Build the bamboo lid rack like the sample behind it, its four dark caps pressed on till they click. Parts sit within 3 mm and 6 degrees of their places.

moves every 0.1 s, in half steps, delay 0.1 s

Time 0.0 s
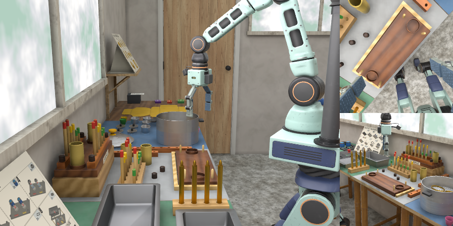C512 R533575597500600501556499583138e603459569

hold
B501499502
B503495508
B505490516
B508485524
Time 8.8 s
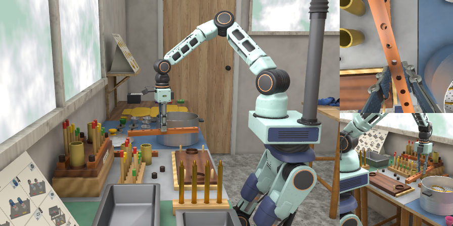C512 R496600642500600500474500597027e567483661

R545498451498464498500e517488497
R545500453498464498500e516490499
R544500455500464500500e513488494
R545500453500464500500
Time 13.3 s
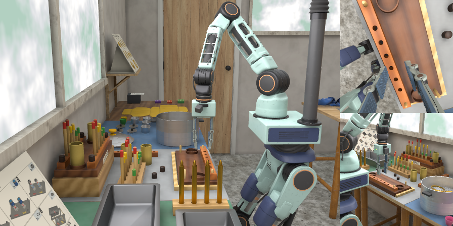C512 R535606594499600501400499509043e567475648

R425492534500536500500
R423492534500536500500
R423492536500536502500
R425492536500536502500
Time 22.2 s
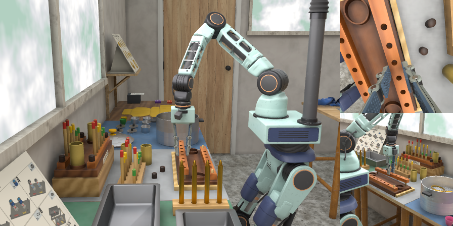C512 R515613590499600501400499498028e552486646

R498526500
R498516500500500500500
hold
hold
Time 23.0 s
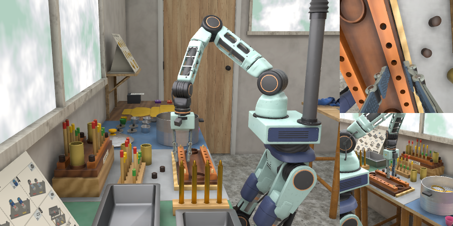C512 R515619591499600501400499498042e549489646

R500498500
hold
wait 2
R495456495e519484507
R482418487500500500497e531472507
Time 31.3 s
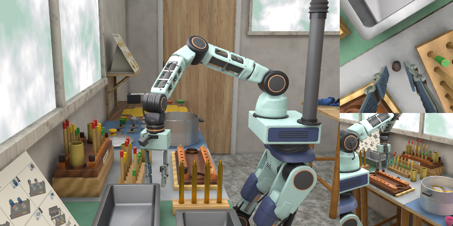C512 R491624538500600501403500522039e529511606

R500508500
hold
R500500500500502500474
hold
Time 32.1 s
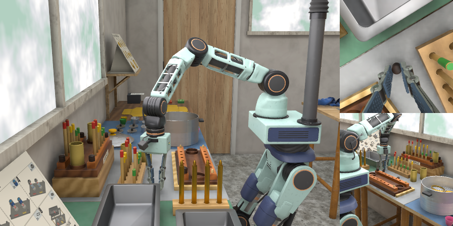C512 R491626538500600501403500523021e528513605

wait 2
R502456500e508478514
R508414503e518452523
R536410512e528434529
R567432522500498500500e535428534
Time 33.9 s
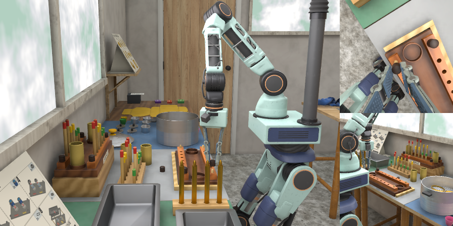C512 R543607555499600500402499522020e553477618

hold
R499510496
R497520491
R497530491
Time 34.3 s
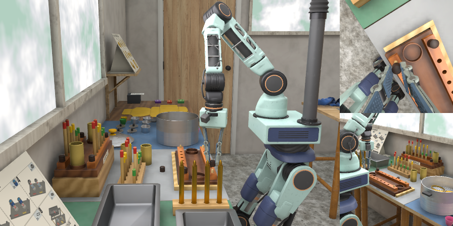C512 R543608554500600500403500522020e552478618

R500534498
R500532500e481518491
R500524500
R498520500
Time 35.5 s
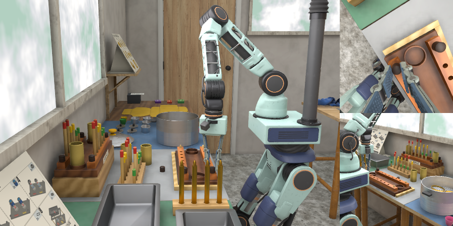C512 R542614553500600500402500522021e549481615

hold
hold
hold
hold
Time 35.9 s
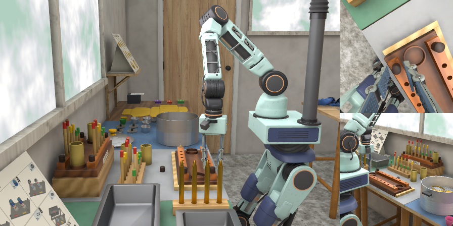C512 R542613553500600500402500522036e549481615

hold
R497456504500502500500
R488418508500504500500
R465430527500516500500
R442468543500530498500e515492545
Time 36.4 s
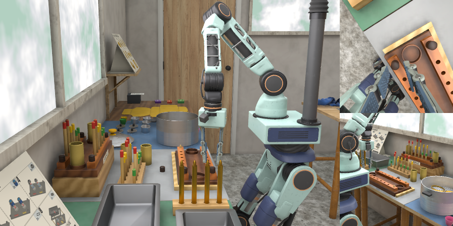C512 R541604554499600500403499524036e554476619

R426488552500538498500e503504543
R423492558500538500500e502506539
R426494556500538500500
R423494558500538500500
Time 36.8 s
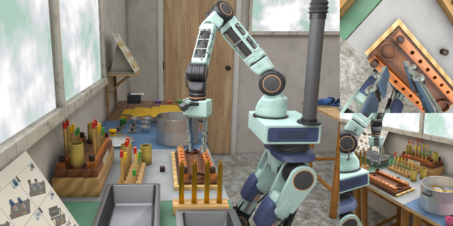C512 R527599565500600500412500547036e556476628

R422494556500538500500
R421494558502538502500
R424494556502536502500
R426500554500536500500e484518520
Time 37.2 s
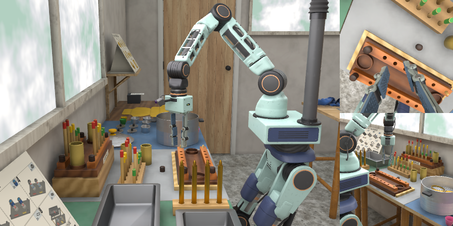C512 R510598578500600500429501571036e555478634

R440524545500530500500e473530516
R456546533502522502500e470532509
R477536516502512502500e480520501
R493512505
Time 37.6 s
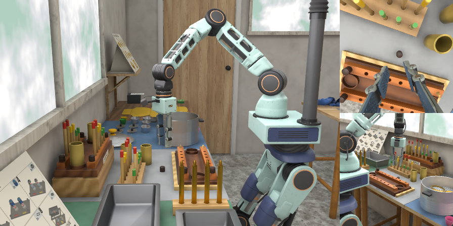C512 R496604588500600500448501585036e549485637

hold
hold
R496530499
R494562499
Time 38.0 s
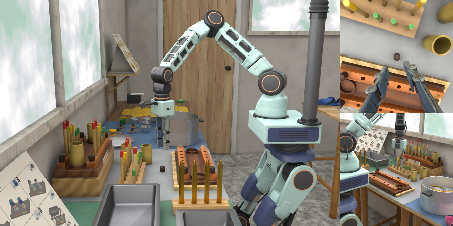C512 R496604588500600500448500585036e549484637

R494574499
R496568499
R498562500
R498554500
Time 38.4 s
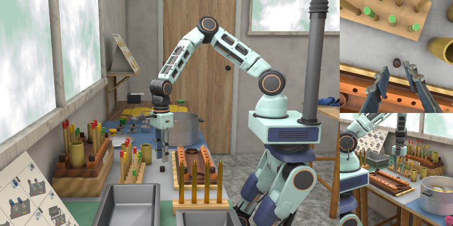C512 R495619588500600500448500585036e542492635

R500532500e488520502
hold
hold
R500498500500500500477
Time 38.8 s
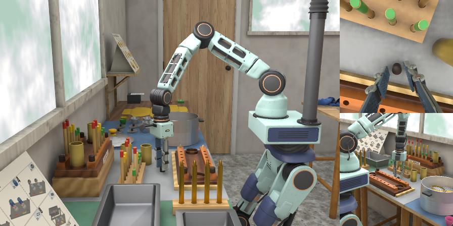C512 R495626588500600500448500585036e539496634

hold
hold
hold
hold
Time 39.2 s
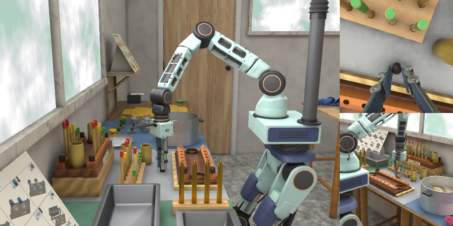C512 R495626588500600500448500585021e539496635

hold
hold
hold
R500460500
R505424505
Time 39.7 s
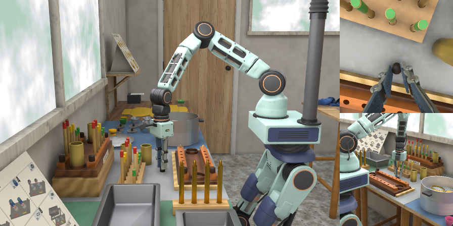C512 R495625588500600500448500585021e539496635

R530422527500504500500
R554444550500510500500
R571462563500512498500
R576474568500512498500e569452534
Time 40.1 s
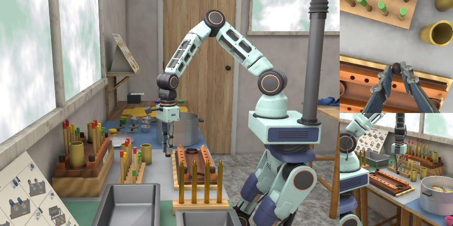C512 R502611595499600500452500588021e550484638

R577478570500512498500
R577478570500512498500
R578478568500512498500
R576480568500512498500
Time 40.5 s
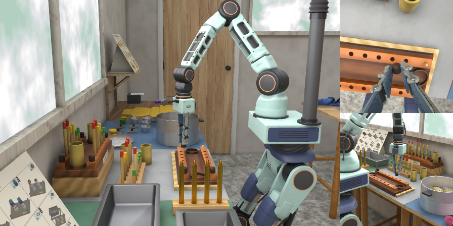C512 R519605610499600500460500592021e567473644

R573480569500512498500
R572484567500512498500e579470501
R565510558500510498500
R551536545500508498500
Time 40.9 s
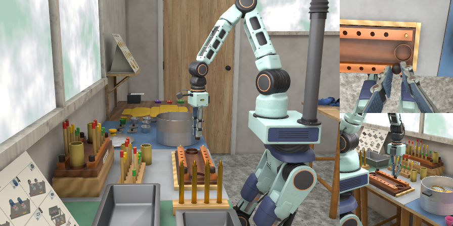C512 R535602625499600500468500595021e586464645

R528530525
R509510508
hold
hold
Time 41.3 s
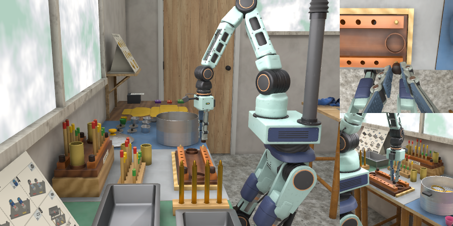C512 R541607630500600500470500596021e587464646

R498510500500502500500
R498520498
R498530498
R500536500
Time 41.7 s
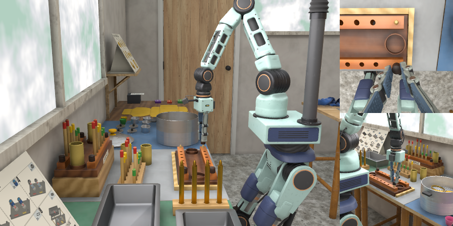C512 R540611629500600500471500596021e583466647

R500532500
R500522500
R500516500
R500514502
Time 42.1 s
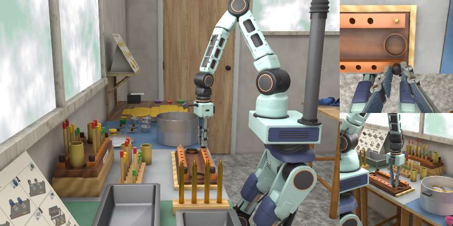C512 R540615629500600500471500596021e579468648

hold
hold
R500502502
R500496502
R500494500
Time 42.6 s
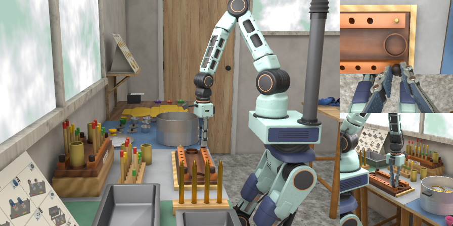C512 R540615629500600500471500596020e579468648

hold
hold
R500496502500500500515
hold
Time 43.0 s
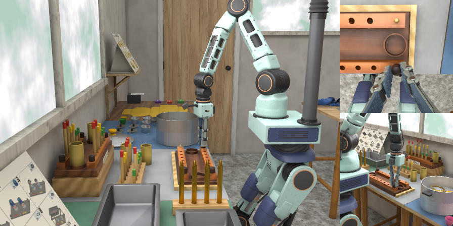C512 R540615629500600500471500596021e579468648

R500496500
hold
hold
hold
R494458501
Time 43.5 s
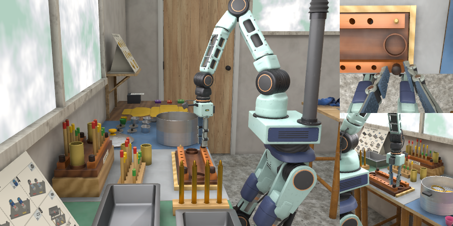C512 R540614630500600500471500596036e580468648

R484422501e571468486
R452438508499500506500e540486501
R416478514498502510500e486514524
R396500517496504510500
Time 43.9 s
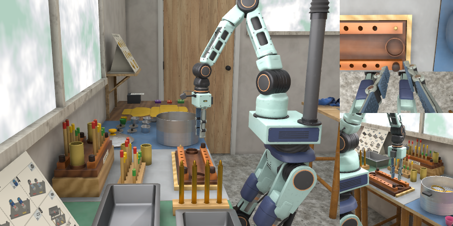C512 R536603630498600500471499596036e588464646

R396504515496504511500
R394506516498502512500
R396506517498502512503
R394506516498504512503
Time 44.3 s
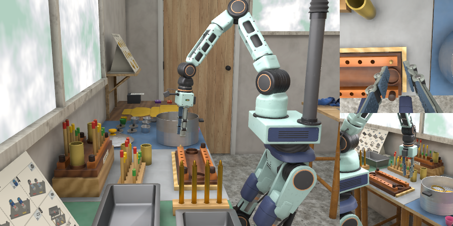C512 R513604634491600498474500596036e578471653

R396506517498504514500e456540521
R394506516498504514500e456542521
R393506518498504514500e455542517
R394504516500502514500e455542513
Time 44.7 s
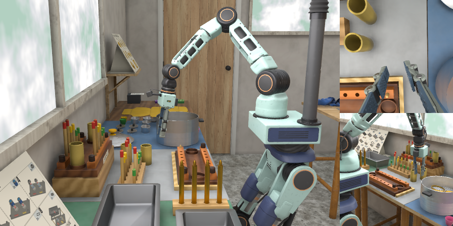C512 R490605638483598496476500597039e568480659

R394504516500502514500
R396504517498504514500
R394504516498504514500
R396506515498502512500
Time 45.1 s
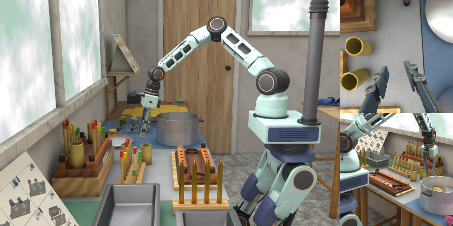C512 R465607642473596495479500598039e555494661

R394506516498502514500
R394504516498504514500e456562497
R394502516500504514500e455566492
R394504515500504514500
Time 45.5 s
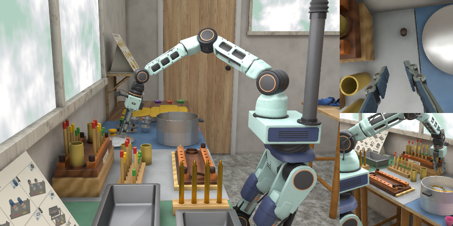C512 R445608645467594493481500598039e547504661

R396510515498504514500
R411532513498502512500
R432552509498502510500
R463540506
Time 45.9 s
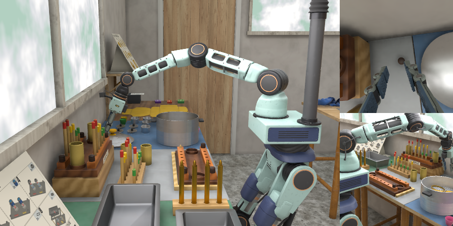C512 R424611648460591493483500599039e536522656

hold
hold
R500498500
R498504500
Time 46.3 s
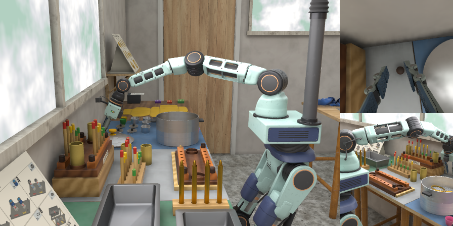C512 R419616649457590493484500599039e533528654

R499520504
R500540510
R501548508
R502544502
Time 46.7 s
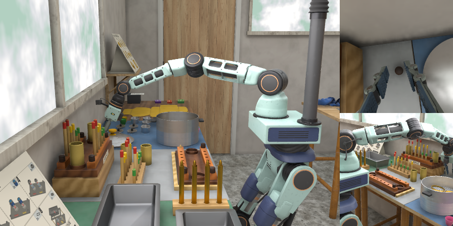C512 R419621650457590493484500599039e533531654

R500524500
hold
hold
R500500500500500500474
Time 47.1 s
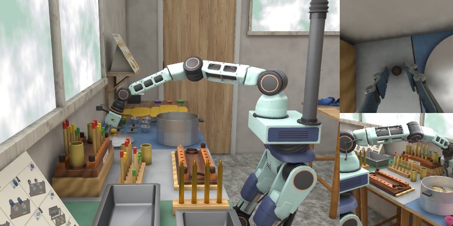C512 R419627650457590493484500599039e532534654

hold
hold
hold
hold
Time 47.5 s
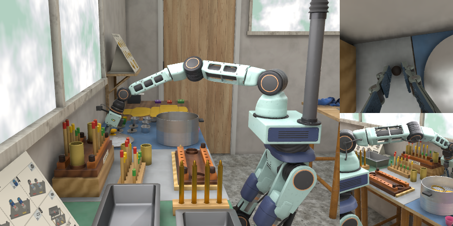C512 R419627651457590493484500599021e532534654

hold
hold
hold
R506462499
R519426497
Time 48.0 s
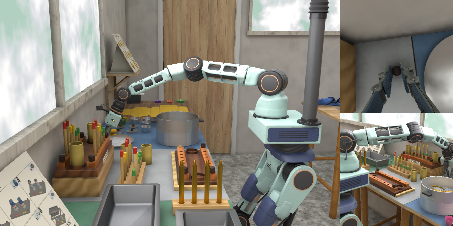C512 R419626650457590493484500599021e533532655

R552430491500498500500e541412535
R584464482500496500500e556404542
R601482479500496500500e561404535
R605484477498496498500
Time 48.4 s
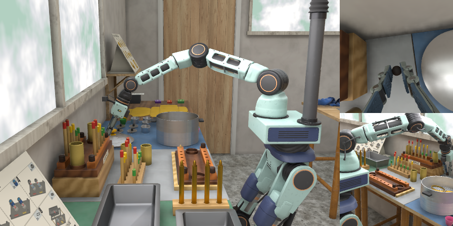C512 R432614648456589493482499598021e544511662

R603484479499496496500
R605486479499496496500
R603484477498496498500
R603484477500496498500
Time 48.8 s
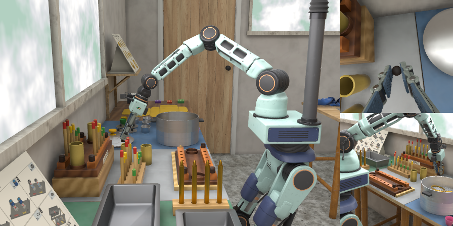C512 R451611644456590492480499598021e553497663

R601484477500494498500
R599486476
R601486479498496498500e557448485
R601484479498496498500e559450486
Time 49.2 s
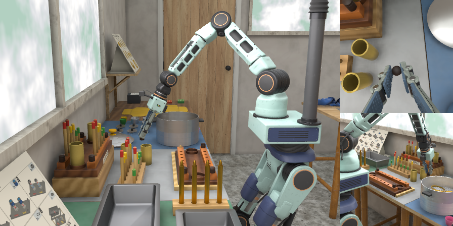C512 R474607638457590491477499597021e565482658

R601484477500496500500e561450478
R600484474500496500500e561454474
R600484474498494498500e564458472
R597490478498494498500e559464474
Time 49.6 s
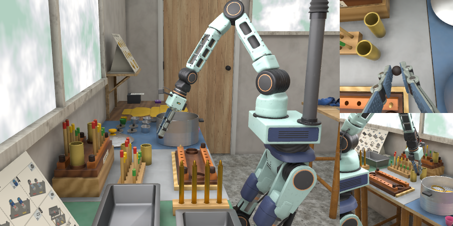C512 R496603634457589490474499597021e578470652

R585518480e519476461
R566542483
R534532490500498498500
hold
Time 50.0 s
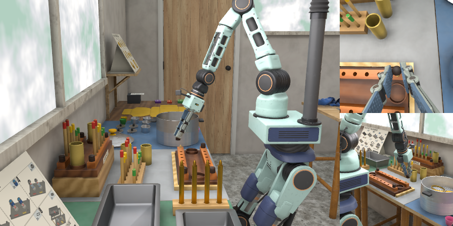C512 R514606629457590487472500596021e583464642

hold
hold
R504506501
R508512503
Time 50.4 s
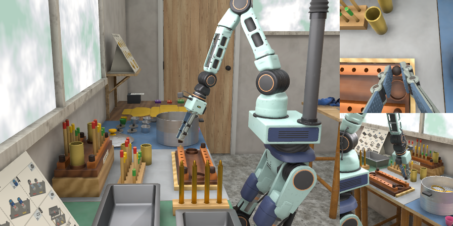C512 R516608629458590488471500596021e581464641

R506524503498500500500
R502534500
R498532500
R500530500
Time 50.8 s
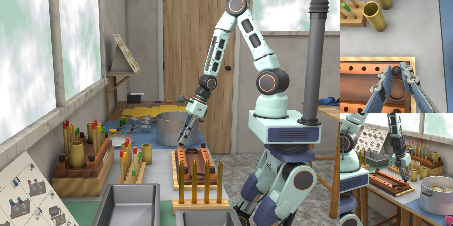C512 R517612629458590486471501596021e577466641

R494522501
hold
R498506500
hold
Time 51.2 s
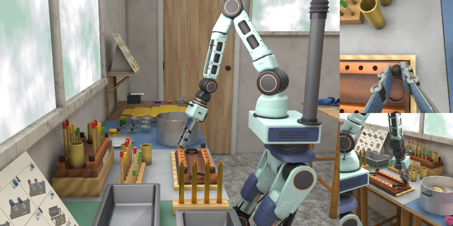C512 R517615629458590487471501596020e573468641

hold
R498502502
R498496502
hold
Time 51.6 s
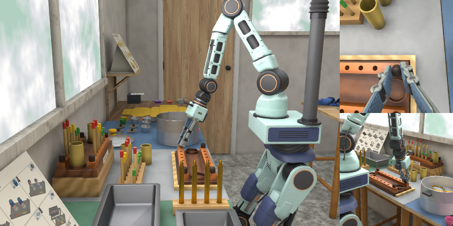C512 R517615629458590487471501596020e573468641

hold
hold
R498498500
R498498500502500500515
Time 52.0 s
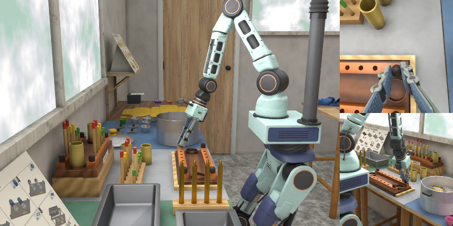C512 R517615629459590487471501596020e573468641

hold
hold
hold
hold
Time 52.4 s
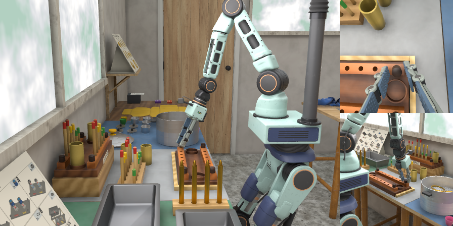C512 R517614629459590487471500596036e573468640

hold
R504496501
R508494501500500500477
R506494501
R502498500
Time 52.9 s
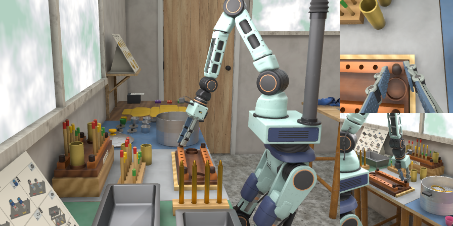C512 R518614630459590488471500596032e574467640

hold
hold
hold
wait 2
R500490500
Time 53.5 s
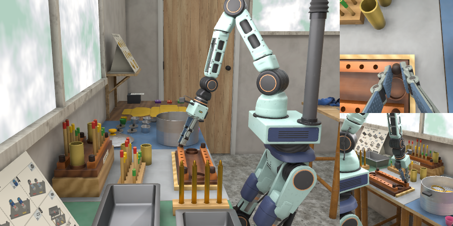C512 R518613630458590487471500596021e575467640

R500480500501500496500
R498482498503500482500
R494488497507500469500
R490490498510500465500
